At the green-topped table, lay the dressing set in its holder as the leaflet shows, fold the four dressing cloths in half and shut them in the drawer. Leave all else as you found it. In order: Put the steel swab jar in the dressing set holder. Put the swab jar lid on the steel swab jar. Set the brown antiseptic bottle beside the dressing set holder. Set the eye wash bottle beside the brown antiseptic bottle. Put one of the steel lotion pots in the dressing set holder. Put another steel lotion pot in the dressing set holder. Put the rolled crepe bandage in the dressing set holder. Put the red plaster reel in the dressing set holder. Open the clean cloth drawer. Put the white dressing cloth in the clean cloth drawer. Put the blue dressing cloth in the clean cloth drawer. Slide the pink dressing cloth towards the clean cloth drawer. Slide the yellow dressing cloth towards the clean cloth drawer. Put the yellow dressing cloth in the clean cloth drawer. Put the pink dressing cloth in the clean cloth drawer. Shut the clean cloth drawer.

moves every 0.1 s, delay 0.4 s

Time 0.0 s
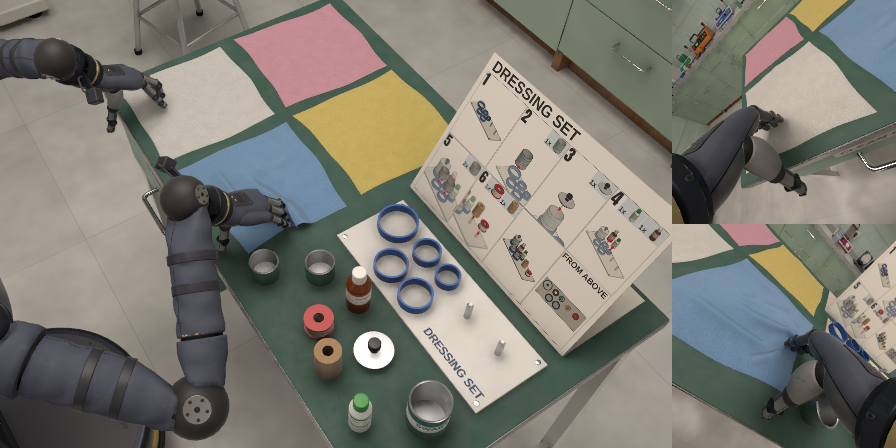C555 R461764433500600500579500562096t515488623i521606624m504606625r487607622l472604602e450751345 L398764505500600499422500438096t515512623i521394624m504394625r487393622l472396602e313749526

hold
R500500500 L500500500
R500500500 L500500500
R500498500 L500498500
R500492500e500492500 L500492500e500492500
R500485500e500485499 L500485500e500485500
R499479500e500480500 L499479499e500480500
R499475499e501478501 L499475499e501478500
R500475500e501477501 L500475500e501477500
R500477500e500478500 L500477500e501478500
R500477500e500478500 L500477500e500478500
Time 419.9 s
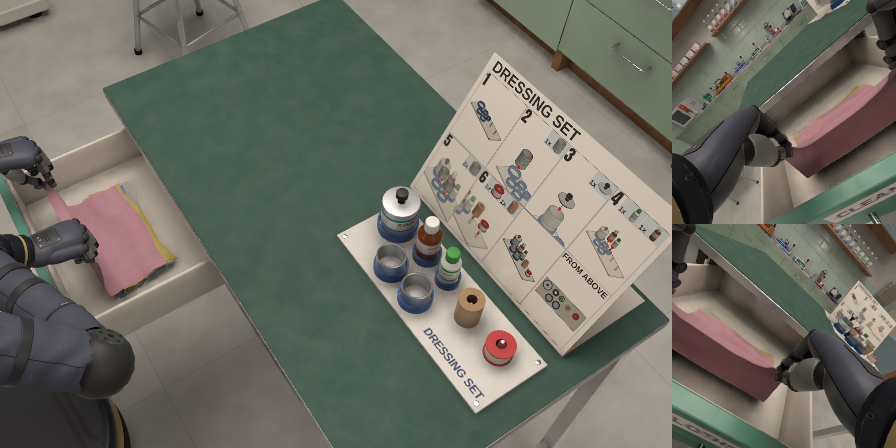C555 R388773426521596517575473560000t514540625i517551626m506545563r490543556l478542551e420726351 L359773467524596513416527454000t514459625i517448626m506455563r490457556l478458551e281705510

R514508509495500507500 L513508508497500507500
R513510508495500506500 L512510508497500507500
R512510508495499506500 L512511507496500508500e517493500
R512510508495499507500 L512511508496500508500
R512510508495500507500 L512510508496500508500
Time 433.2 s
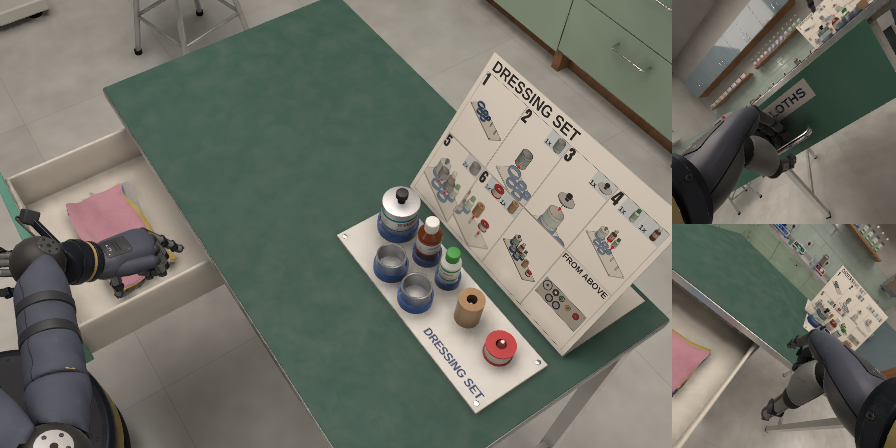C555 R424748402514598511577482561072t515488623i515606624m507543574r490541566l479539560e425693305 L348797424551579534435562456020t515471624i521435625m504437625r488436622l472434609e269752465

Lt500496500i500505500l500505500
Lt500496500i501500500r500499499l500505500
Lt499495500i500500499
Lt500496498i500506498m500502499r500502499l500501500
Lt501485494i499513496m500505498
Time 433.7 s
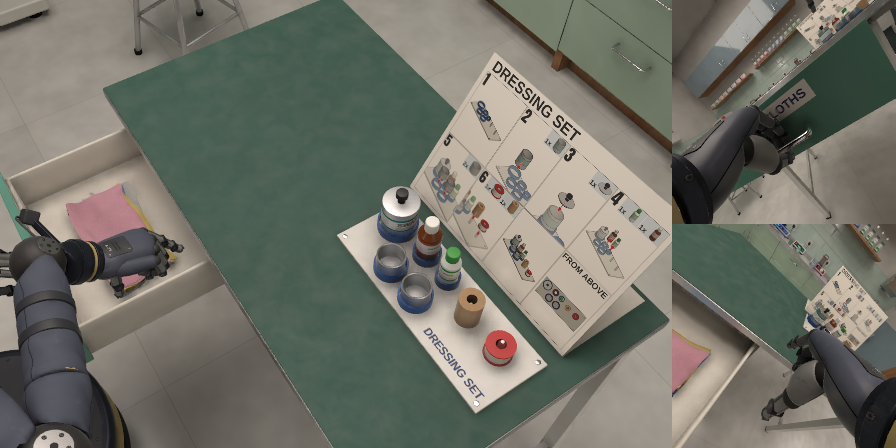C555 R424748402514598511577482561072t515488623i515606624m507543574r490541566l479539560e425693305 L348797424551579534435562456010t515465624i521441626m504440626r487441622l472442609e269752465

L500500500t503475488i499519493m500509496r501504499
Lt504472486i499520492r501504499
hold
Lt503473487r500504499
hold
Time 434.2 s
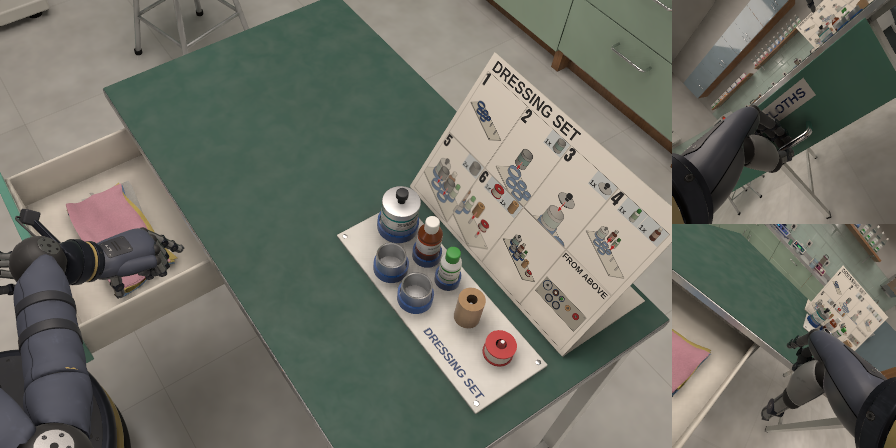C555 R424748402514598511577482561072t515488623i515606624m507543574r490541566l479539560e425693305 L348797424551579534435562456005t515461624i521442626m504441625r487441621l472446609e269752465

Lr500505498
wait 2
L501499499
L502499500i494519491
L505499502e506499504
L508499504
L510497507t504473487i502514494l501501500
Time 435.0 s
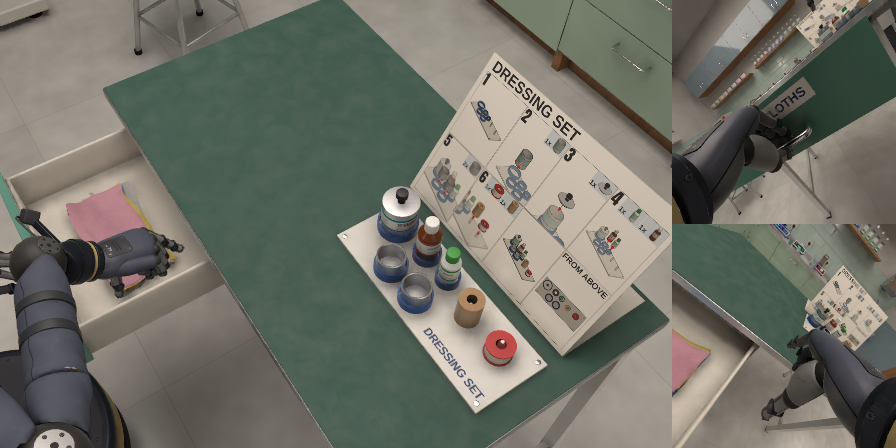C555 R424748402514598511577482561072t515488623i515606624m507543574r490541566l479539560e425693305 L348798424551579535434562456003t516460623i525444626m504442625r487441621l472446609e269752465

L513497508i503512495m501502499
L515497510
L517497511
L519497511
L519497512
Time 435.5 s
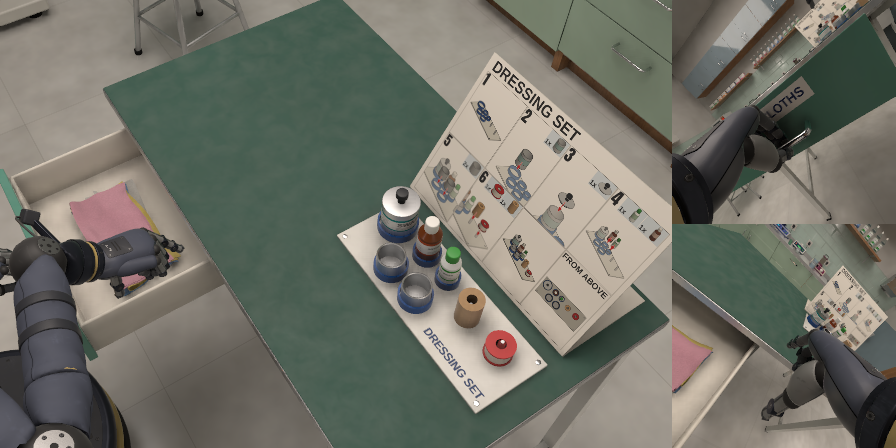C555 R424748402514598511577482561072t515488623i515606624m507543574r490541566l479539560e425693305 L352798426551579534434561457000t515460623i518447624m504445623r488443621l472446609e271752466

L519497512i500513495l499501499
L518497511e512497508
L518497511
L519497512r500502500
L519497512i498513494m499502500
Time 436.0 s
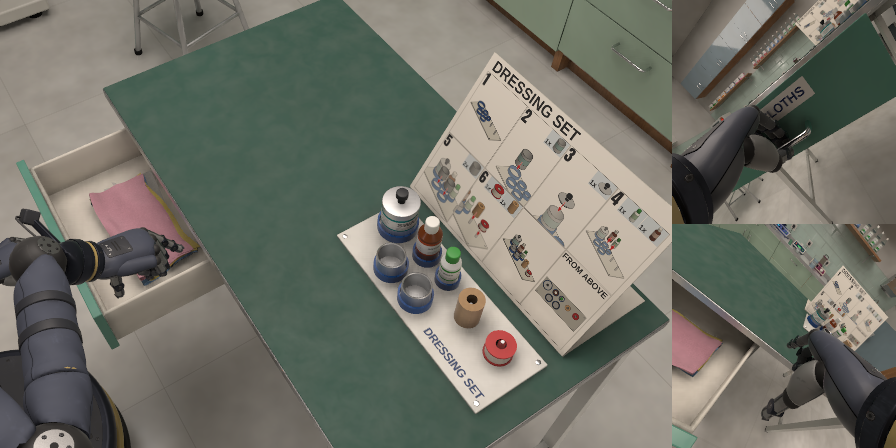C555 R424748402514598511577482561072t515488623i515606624m507543574r490541566l479539560e425693305 L361798433551579534434562456000t516460623i520447624m505445624r488443621l473447609e275751468

L518497511
L518497511r501503499
L518497512
L518497512e511496507
L518497512
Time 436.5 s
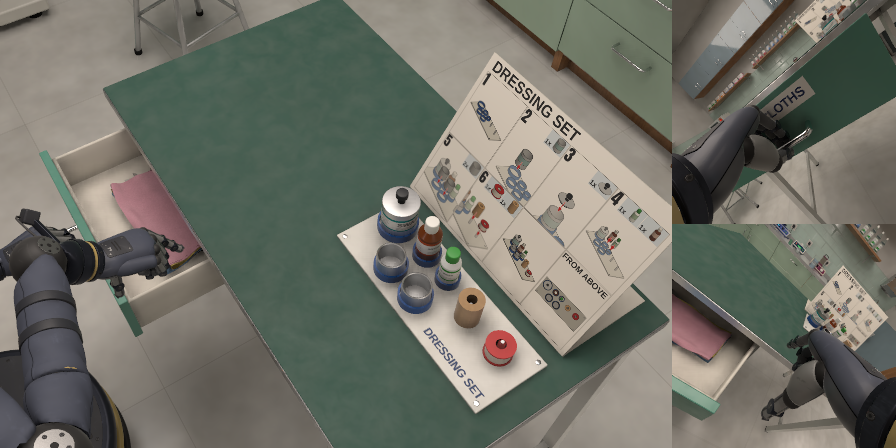C555 R424748402514598511577482561072t515488623i515606624m507543574r490541566l479539560e425693305 L371798439551579534434562456000t516461623i521447625m504445624r487443621l472447609e281750471

L518497512500500500500
L518497512
L517497512
L517497512
L518497512
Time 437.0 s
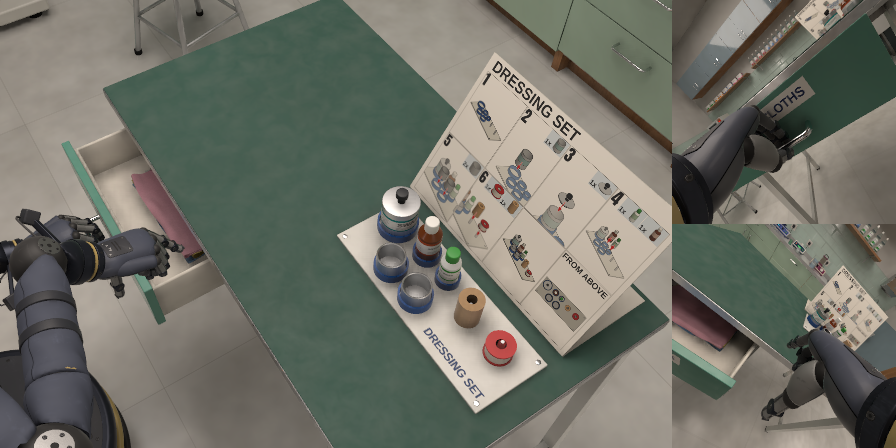C555 R424748402514598511577483561072t515488623i515606624m507543574r490541566l479539560e425693305 L381798446551579534434562456000t516461624i520447625m504445624r488444621l472447609e286749474

L518497512e512495505
L517497512e513495505
L516497511
L515497511t502472486i500512494m501501499l501501500
L513497510
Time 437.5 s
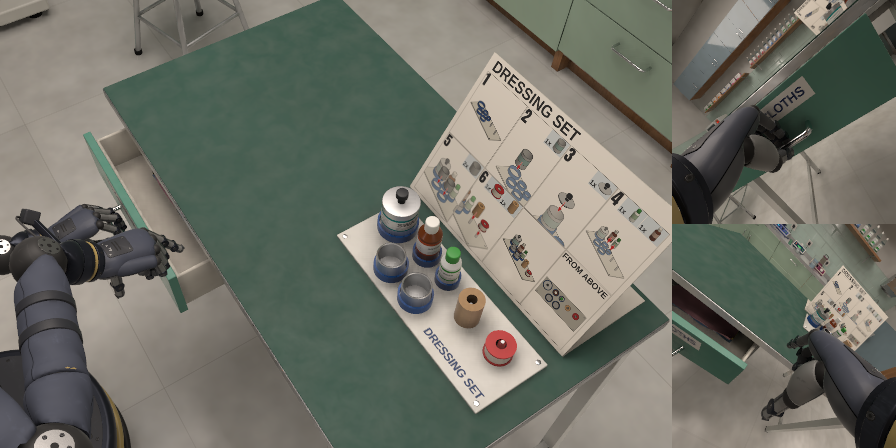C555 R424748402514598511577482561072t515488623i515606624m507543574r490541566l479539560e425693305 L391798452551579534434561457000t516461623i520447625m504445624r488444621l472447609e291748475

L511497508
L508497506
L506497505
L505497504
L505497504
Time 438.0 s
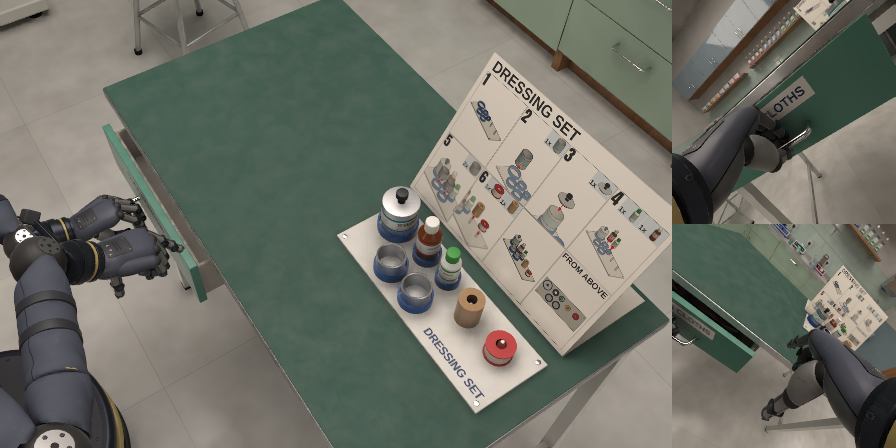C555 R424748402514598511577483561072t515488623i515606624m507543574r490541566l479539560e425693305 L400798458551579534434561457000t516460623i521447624m505445624r488444621l473447609e297746476

L505497504
L505496504
L505497504
L504497504
L503497503
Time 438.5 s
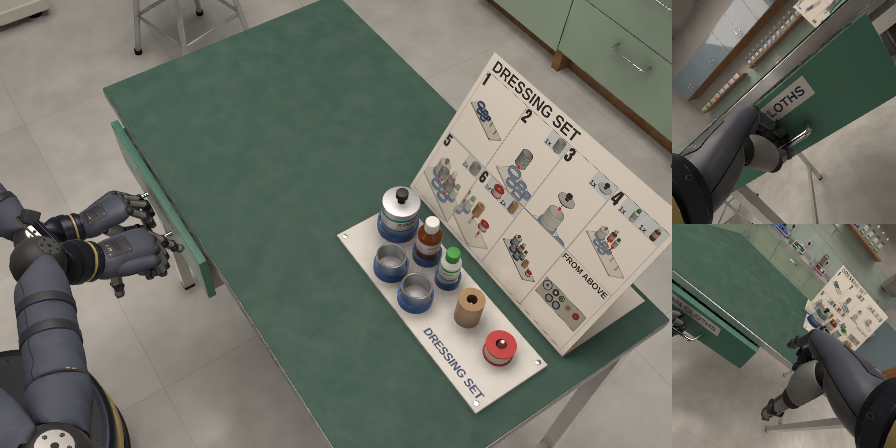C555 R424748402514598511577483561072t515488623i515606624m507543574r490541566l479539560e425693305 L403798460551579534434561457000t516460623i522447624m505445624r488444621l473447609e300746476

L503497503
L502497502
L501497501
Le502497504
hold
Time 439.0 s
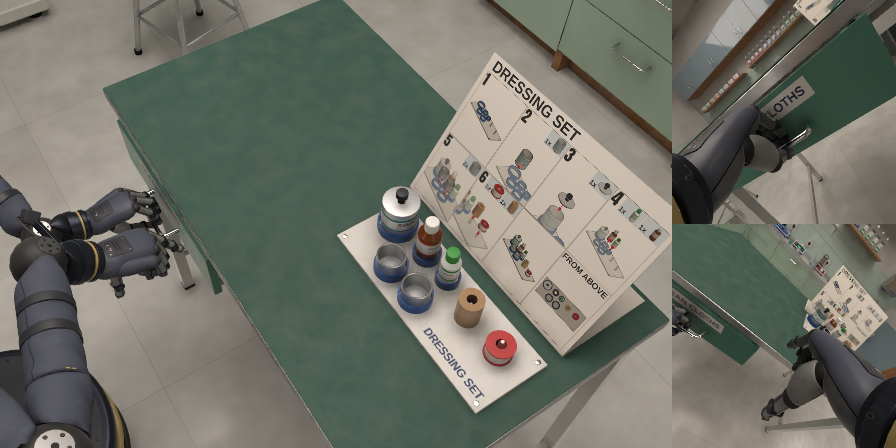C555 R424748402514598511577483561072t515488623i515606624m507543574r490541566l479539560e425693305 L406798462551579534434561457000t516460623i522447624m505445624r488444621l473447609e301745476

Lt501473487i498512495m500501500l501503499
hold
hold
L499497500
L499497501
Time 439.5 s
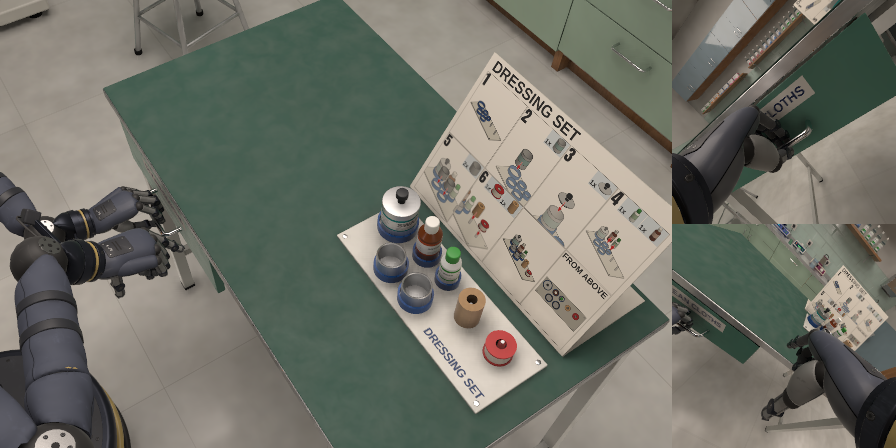C555 R424748402514598511577483561072t515488623i515606624m507543574r490541566l479539560e425693305 L407798463551579534434562457000t516460623i521446625m505444624r488443621l472447609e303745476

L500497501
L500497502
L500497502
L500497502
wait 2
Lt500486495i500506498r500502499l501501500
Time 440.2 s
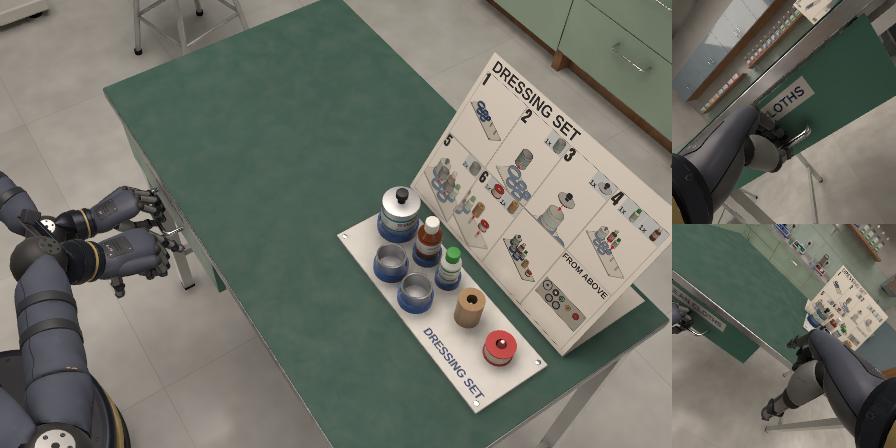C555 R424748402514598511577483561072t515488623i515606624m507543574r490541566l479539560e425693305 L408798463551579534434561457000t516460623i520446625m505444625r488443621l472447609e303745476

Lt500499500i500499500m500499500r500499500l500499500
Lt500501500i500498500m500498500r500498500l500498500
L499498501t500502499i500497500m500497500r500497500l500496500
Lt500501499i500496500m500496500r500496500l500495500
Lt499505499i500491500m500492500r500492500l500492500
Lt499512500i500487501m500488501r500491500l500487501
Lt498513500i501488501r500490500l500490501
Lt499508500l500491500
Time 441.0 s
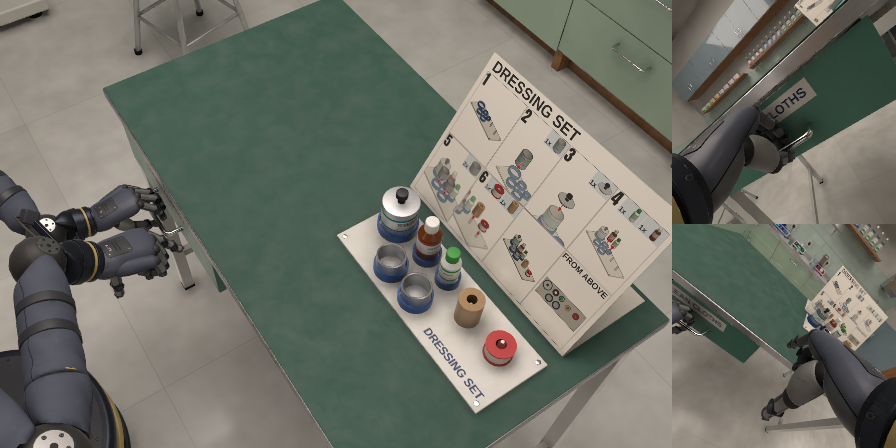C555 R424748402514598511577482561072t515488623i515606624m507543574r490541566l479539560e425693305 L408797463551579534435562456007t516466625i520445625m505443624r488442621l472445609e303744477

Lt500502500m499497500l500494499
Lm499497500
hold
Lm500496501l500499500
L500500500
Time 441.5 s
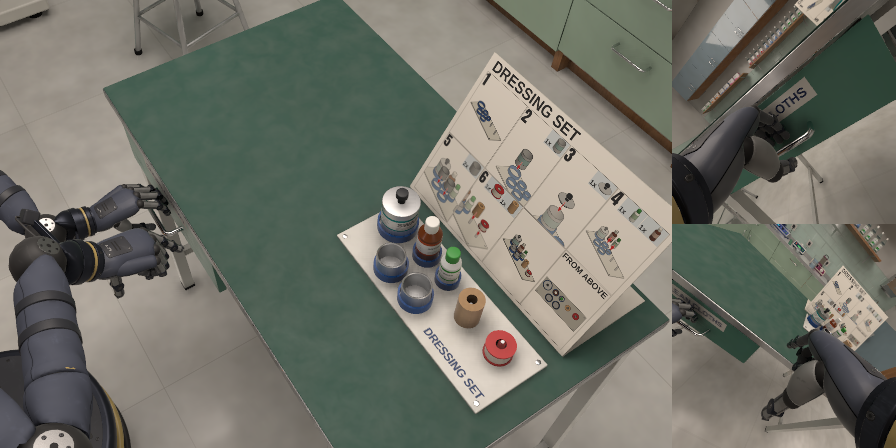C555 R424748402514598511577482561072t515488623i515606624m507543574r490541566l479539560e425693306 L408797464551579534435562456032t515478624i520430626m505431625r488430621l472431610e303744477

L499500500
hold
hold
L500500500
L499500499
hold
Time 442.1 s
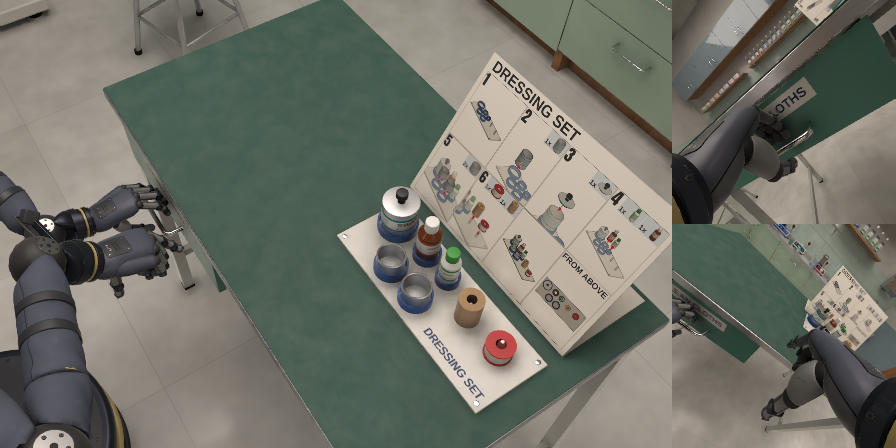C555 R424748402514598511577482561072t515488623i515606624m507543574r490541566l479539560e425693305 L407797463551579534435562456033t515478624i521430626m504429625r488429621l472427609e303745477

hold
Lm500501500
L499500500m500502500
hold
L499500499
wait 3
L498497499
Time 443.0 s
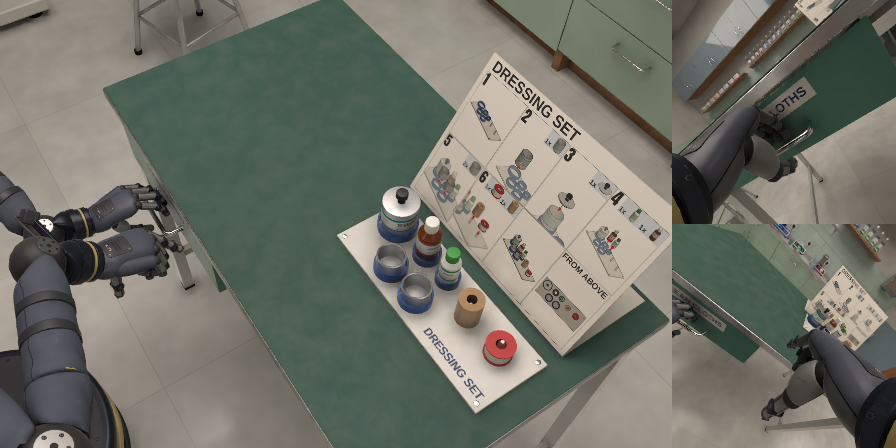C555 R424748402514598511577482561072t515488623i515606624m507543574r490541566l479539560e425693305 L407797463551579534434562456033t515478624i521430626m504429626r488429621l472427609e303745477

L496495498
L494492497
L493489496
L492488495
L491488495
L490487495
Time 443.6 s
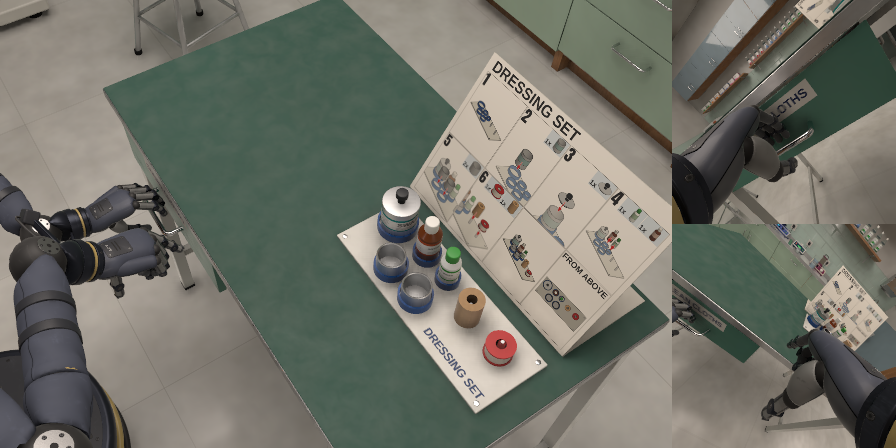C555 R424748402514598511577482561072t515488623i515606624m507543574r490541566l479539560e425693305 L406796462551579534434562456033t515478624i521430626m504429626r488429621l472427609e302745477

L488486496500501501500
L484484497499501502500e490494511
L482484497498501502500e488493512
L482484498499501502500e487493511
L483485498499501502500e488494510
